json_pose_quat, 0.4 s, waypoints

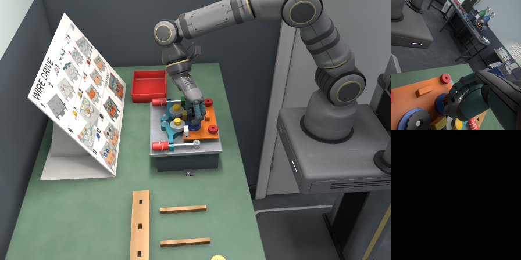R 448 43 945, 1 -1 -100, -42 91 -1, 21, tips 12 22 104, 20 56 105, 5 56 105. Base. Camera 507 832 1583, -6 -75 -66, -100 8 0
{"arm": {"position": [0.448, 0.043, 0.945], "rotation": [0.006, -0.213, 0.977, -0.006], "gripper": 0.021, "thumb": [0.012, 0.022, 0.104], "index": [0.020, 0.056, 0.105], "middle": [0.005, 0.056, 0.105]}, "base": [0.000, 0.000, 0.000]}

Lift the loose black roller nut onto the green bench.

{"arm": {"position": [0.448, 0.044, 0.946], "rotation": [-0.002, -0.387, 0.922, 0.000], "gripper": 0.007, "thumb": [0.013, 0.042, 0.097], "index": [0.018, 0.046, 0.102], "middle": [0.005, 0.047, 0.102]}}
